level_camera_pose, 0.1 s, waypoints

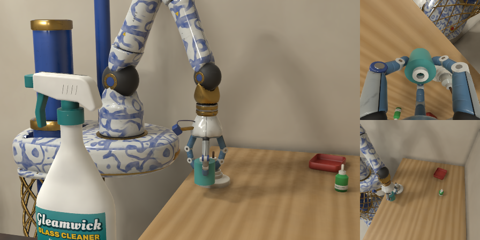R 71 401 1258, -1 100 1, 8 -1 100, 50, tips 0 -34 146, 30 19 146, -25 16 145. Base. Camera 1285, 0 21 98, 100 0 0
R518600565499600501508499600050t500500500i500500500m500500500 B500500500

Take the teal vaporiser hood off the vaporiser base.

R518611565500600500508500600035t500513496i485486494m514493494
